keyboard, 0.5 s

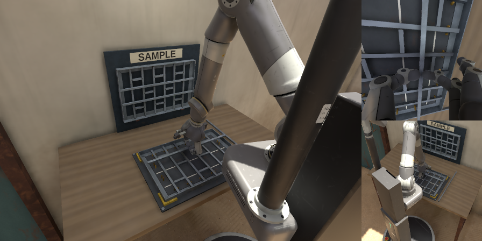R 65 629 749, -10 97 20, -48 -22 85, 3, tips 0 -15 157, 30 95 176, 0 11 160, -30 95 176. Base. Camera 680, 2 53 85, 100 -3 0

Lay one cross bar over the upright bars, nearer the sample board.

> a2 f10 s1 q1 x3
